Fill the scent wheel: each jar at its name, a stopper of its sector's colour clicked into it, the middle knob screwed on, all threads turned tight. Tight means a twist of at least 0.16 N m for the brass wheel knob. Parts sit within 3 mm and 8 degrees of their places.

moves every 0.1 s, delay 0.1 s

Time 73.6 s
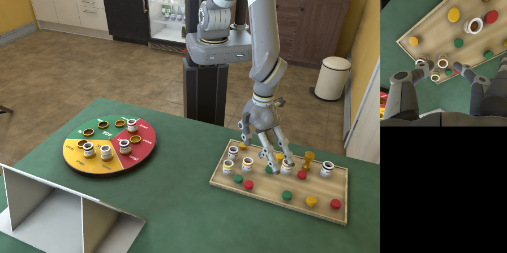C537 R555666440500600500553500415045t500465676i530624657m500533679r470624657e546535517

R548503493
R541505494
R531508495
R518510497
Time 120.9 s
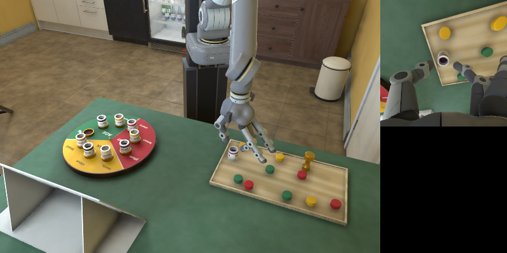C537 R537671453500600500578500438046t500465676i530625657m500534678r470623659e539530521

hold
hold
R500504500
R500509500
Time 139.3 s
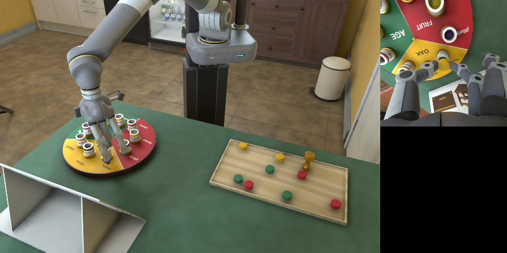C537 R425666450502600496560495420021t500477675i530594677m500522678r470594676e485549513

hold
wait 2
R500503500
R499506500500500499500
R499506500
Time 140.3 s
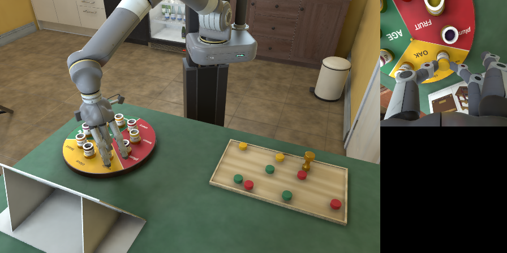C537 R425670450503600496559495420021t500477675i530594677m500522678r470594676e484551512

R500509500
R500512500
R500515500
R500515500
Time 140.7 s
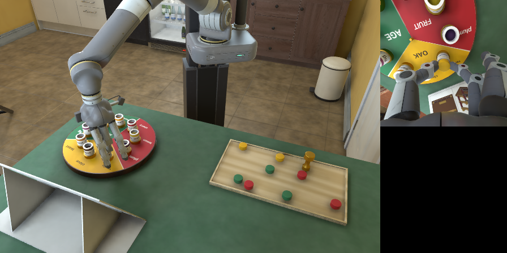C537 R425671450503600495559495420021t500478674i530594677m500522677r470594676e484552512

hold
hold
R501507500
R501501500
R500501500
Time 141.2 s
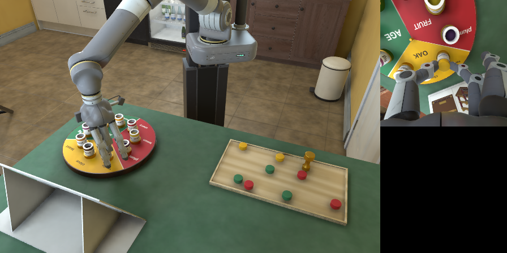C537 R425671450503600495559494420021t500478674i530594677m500522677r470594676e484552512

R500501500
hold
hold
Rt500520492m500467485
R500500500t500499500m500499500
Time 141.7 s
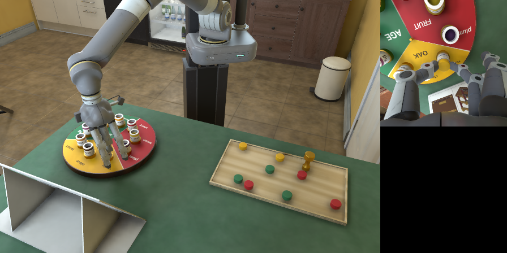C537 R425671450503600496559495420021t500478674i530594677m500522677r470594676e484552512

R500499500t500499500m500501500
R500497500t500498500m500502500
R501491500t500497500m500502500
R504484499t500493500i500509496m500507500r500509496
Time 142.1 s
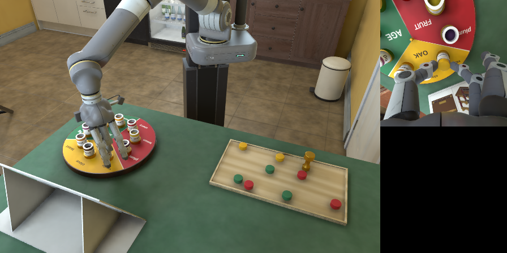C537 R425670450503600496559495420027t500475675i530594677m500525678r470594676e484551512

R518485495t500492501i500517491r500519489
R535491490t500494501i500517490m500505500r500520488
R546496486i500515490r500518488
R550498486i500513490r500513491e531489495
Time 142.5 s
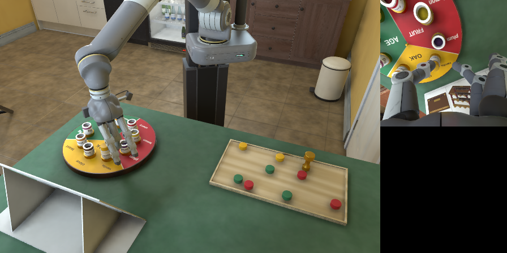C537 R436665447503600496559495420040t500468675i530611668m500531678r470613666e489547513

R551499486i500511491r500509493
R551500485t500499500i500508494
R552501485
R551500486r500503497
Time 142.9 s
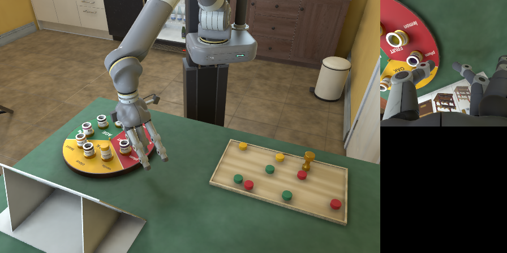C537 R458665441503600496559495420042t500467676i530624658m500532678r470622660e502542512

R551499485
R551500486i500501499
R551500485r500504496
R551500485i500502498
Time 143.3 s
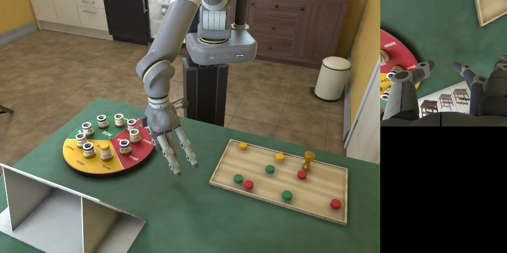C537 R481664434503600496559495420042t500467676i530623659m500532678r470622660e513540511

R551500486
R551500486r500505496
R551500485e527504496
R551500485r500503497e528506496
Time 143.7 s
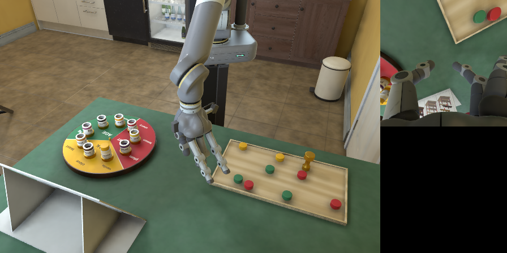C537 R503664428503600496559495420042t500467676i530623659m500532678r470624658e524540509

R551500486
R551500485i500503497r500499501
R550500486
R551500485
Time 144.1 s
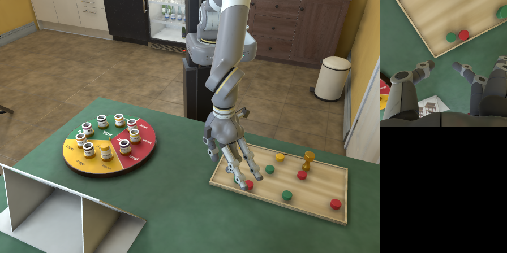C537 R526664421503600496559495420042t500467676i530623659m500532678r470625657e536544508

R551500485
R551501486
R551502486
R550504485
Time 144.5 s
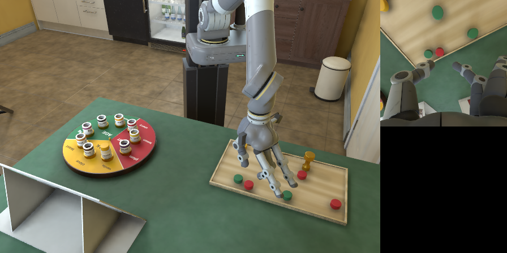C537 R549665415503600496559495420042t500467676i530622659m500532678r470624657e546549505

R549508486
R545513487
R534519490
R523523493
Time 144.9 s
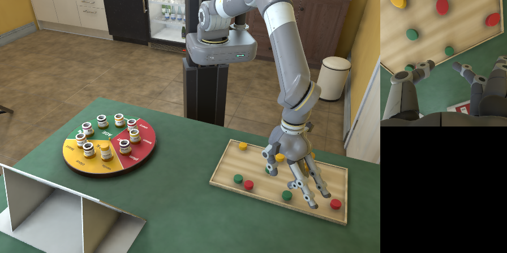C537 R569669409503600497559496420042t500467676i530622659m500532678r470624657e555559502

R511521497
R503515499
R500507500
hold
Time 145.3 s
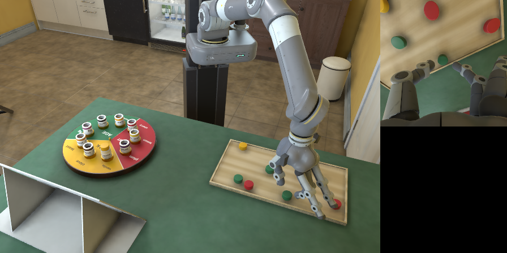C537 R574677408503600496559495420042t500467676i530622659m500532678r470624657e558567499

R500500500
hold
hold
R500504500
R500508500
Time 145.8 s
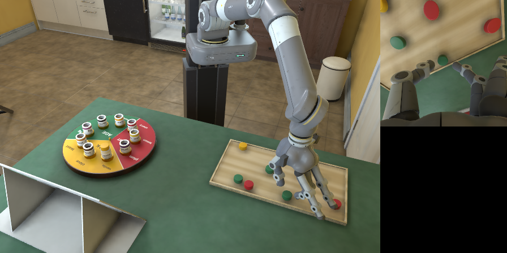C537 R574677408503600496559495420042t500467676i530622659m500532678r470624657e558567499

R500512500
R500514500
R500512500
R500508500
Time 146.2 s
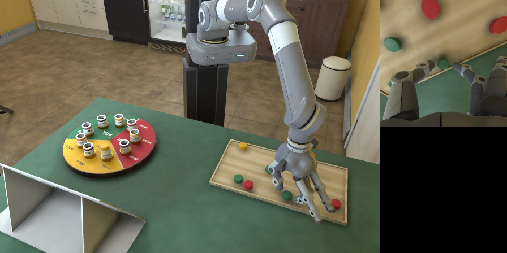C537 R574683408503600496559495420042t500467676i530622659m500532678r470624657e558570498

hold
hold
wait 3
Rt500508500i500502498m500491500
Rt500512500m500488500
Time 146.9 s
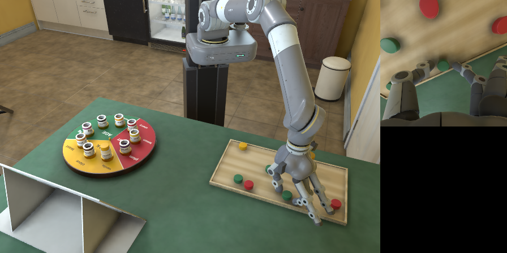C537 R574684408503600496559495420042t500467676i530622659m500531678r470624657e558571498

Rt500512500m500488500
Rt500503499m500494498
Rt500517493i500500499m500472487r500496503
Rt500531484i500497502m500452471r500493506
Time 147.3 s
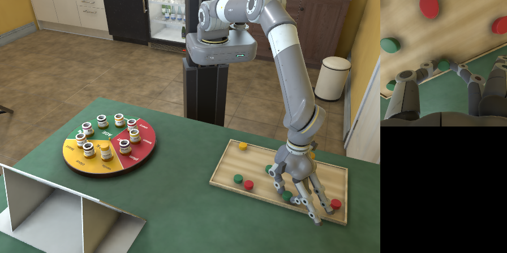C537 R574684408503600496559495420025t500475676i530621660m500523678r470624657e558571498

Rt500539478i500494505m500444461r500493506
Ri500494504m500445462r500492506
R499495500t500538479i500496503m500444462r500492506
R499486500i500496503r500492506e503493504
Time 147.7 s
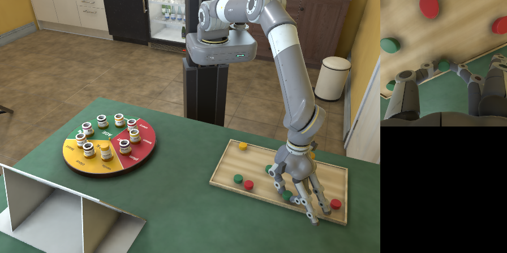C537 R574684408503600496559495420021t500477674i530612667m500521677r470615665e558571498

R495474503i500494504r500492505
R489464508i500497502r500492505
R477462514
R466468521i500499501r500493504
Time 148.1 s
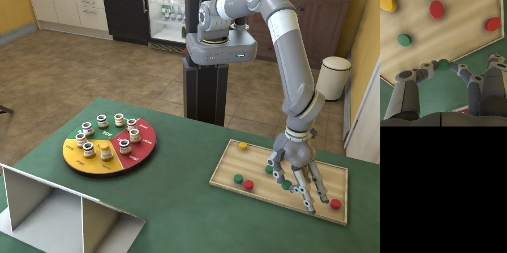C537 R570672410503600496560494420021t500477674i530607671m500521677r470606671e558563501

R459478526
R455487528501501501500
R453494529i500501499r500497501
R453498529501501500500
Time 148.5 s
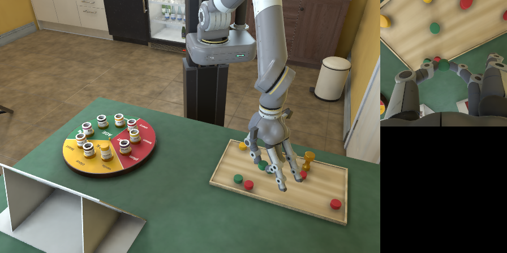C537 R552663421503600495559495419021t500477674i530606671m500521677r470600674e550546509

R453499529t500537480i500501499r500498501
R453500529501501500500i500497502r500497501
R453500529
R453500529500501501500
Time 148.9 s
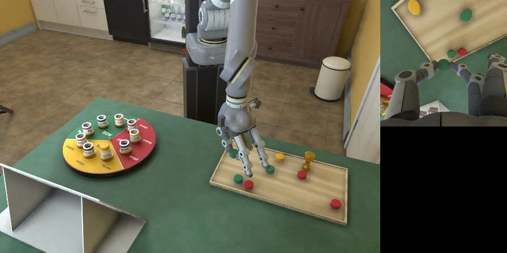C537 R531663434503600496558495419021t500477674i530606671m500521677r470596676e540536515

R453500529e484486512
R454500529501501500500i500501499
R454500529501502500500
R452500529i500500499
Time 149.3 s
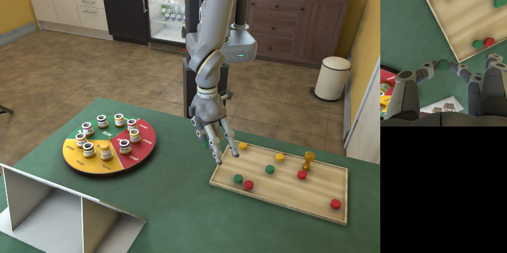C537 R510663447503600496557495418021t500477674i530604672m500521677r470595676e531529521

R453499529i500497501
R453500529i500495502
R453500529501501500500i500494503
R453500529i500494503
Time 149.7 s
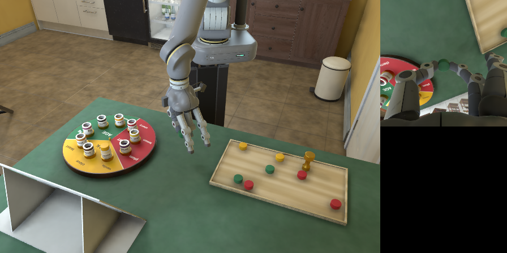C537 R489663460503600496556495417021t500477674i530601673m500521677r470595676e521525525

R453500529500502501500i500494502
R454500530
R454500529
R453500529
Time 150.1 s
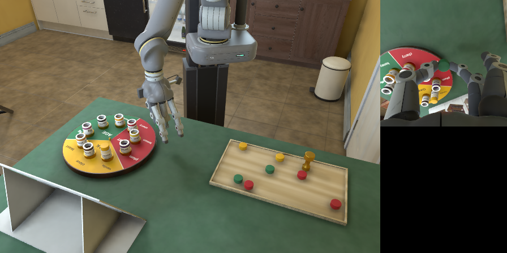C537 R469663473503600496554495416021t500477674i530594676m500521677r470595676e511524530

R453500529501501500500
R453500529
R454500529500501501500e480503504
R454501529500501501500e480504504
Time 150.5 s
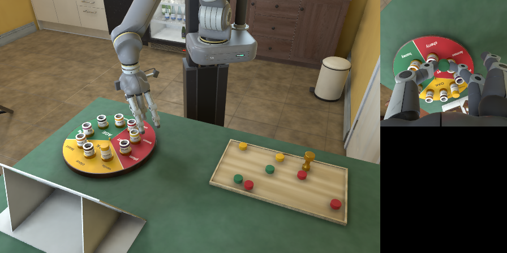C537 R448663486503600496554495416021t500477674i530594676m500521677r470595676e501524533

R458501526e479506504
R464502522e480506503
R474505516e484506501
R486509509e489506498
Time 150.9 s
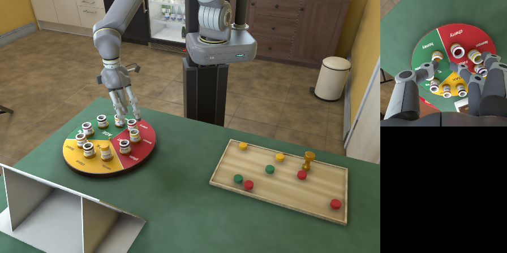C537 R430664496503600496553495415021t500477674i530594676m500521677r470595676e492526535

R495508504e494505497
hold
R500500500
hold
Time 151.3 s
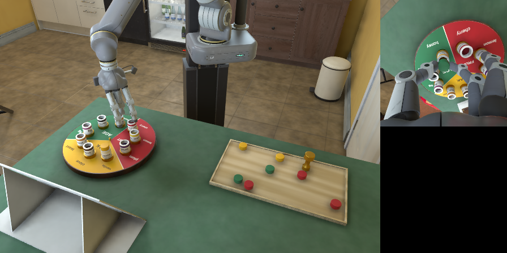C537 R428666498502600496553496415021t500477674i530594676m500521677r470595676e488528534

hold
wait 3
R500503500
R500506500
R500506500
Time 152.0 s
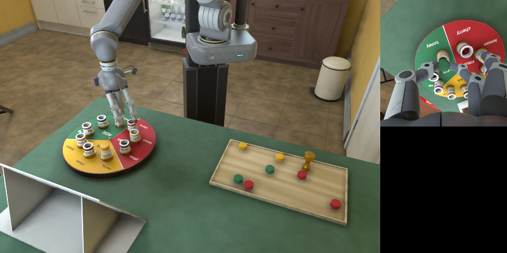C537 R428667498502600496553496415021t500477674i530594676m500521677r470595676e488528534

R500506500
R500506500
R500508500
R500509500
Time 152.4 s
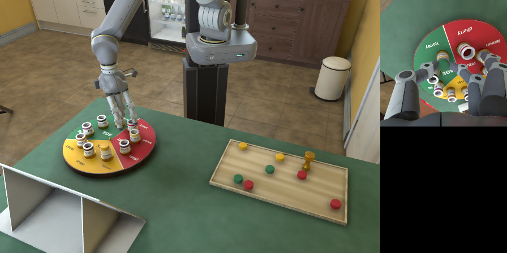C537 R428670498502600496553496415021t500477674i530594676m500521677r470595676e487529533

R500510500
R500513500
R500516500
R500516499
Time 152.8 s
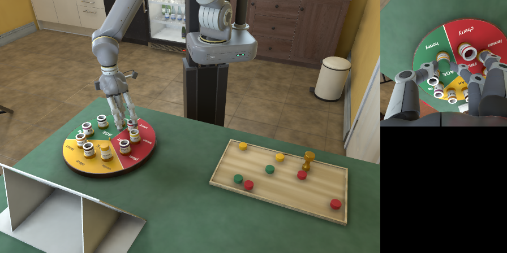C537 R428671498502600495553495415021t500478674i530594676m500522677r470595676e486530532

R500514499
R500508499501500499500
R500501499
R500500499
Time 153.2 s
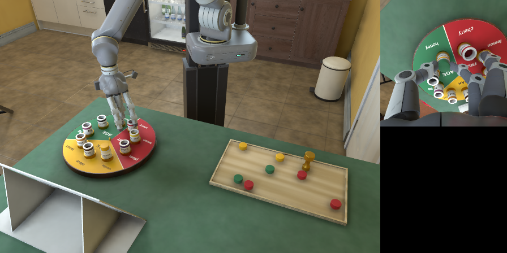C537 R428671498502600496553495415021t500478674i530594676m500522677r470595676e486530532

hold
hold
Rt500529487m500455475
R500500500t500510496m500483494
R500499500t500499500m500500501
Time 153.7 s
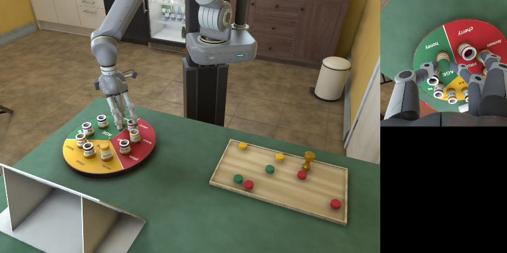C537 R428671498503600496553495415022t500477674i530594676m500522677r470595676e486530533

R500497500t500498500m500501500
R500490500t500497500m500502500
R503484499t500497499m500503499
R516485493t500493501i500513493m500507500r500514492
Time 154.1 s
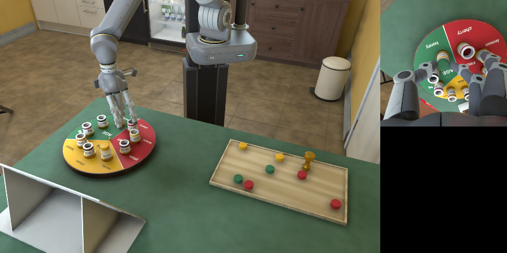C537 R428668498503600496553495415028t500474674i530594676m500524678r470595676e487529533

R531491487i500522488r500517491
R543497482r500517490
R548499480i500513492r500514490
R549500479i500510492r500513490
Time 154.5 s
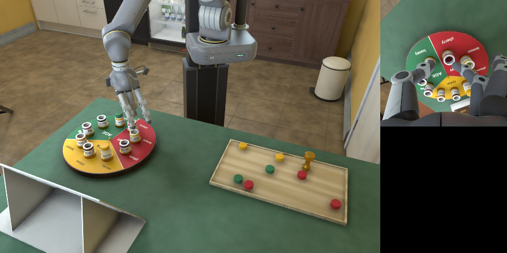C537 R443665492502600496553495415040t500468675i530614665m500531678r470612667e495525535

R549500479t500499500i500509493e527495496
R549500480r500506495e527496496
R549500480
R548500479
